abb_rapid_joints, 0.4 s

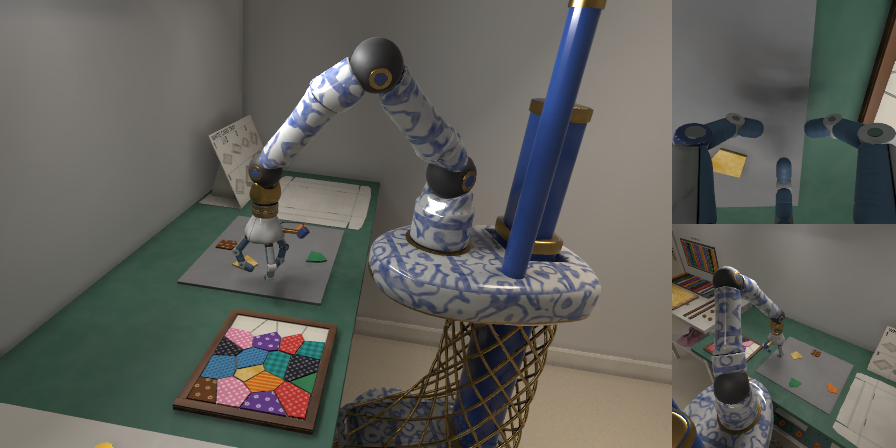R joints -31 42 -38 114 43 39 -81, 477 12 48, -1 2 -100, 70 72 1, 50, tips 0 -33 134, 28 16 134, -29 16 134. Torso joints 548. Base. Camera 458 964 594, -14 -91 -40, -99 11 9
MoveAbsJ [-31.2,42.4,-37.7,114.0,43.2,39.4,-80.5], vmax, fine, tool0;
g_MoveTo 49.7;
Set_thumb [0.0,-32.8,134.3];
Set_index [28.5,16.1,133.9];
Set_middle [-28.6,16.4,133.8];
Set_torso [547.8];
Set_base [0.0,0.0,0.0];

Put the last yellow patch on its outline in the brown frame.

MoveAbsJ [-21.9,52.1,-43.5,103.8,50.3,46.5,-63.2], vmax, fine, tool0;
g_MoveTo 49.8;
Set_thumb [0.0,-32.9,134.3];
Set_index [28.7,16.3,134.0];
Set_middle [-28.3,15.7,133.9];
Set_base [0.2,0.1,0.0];
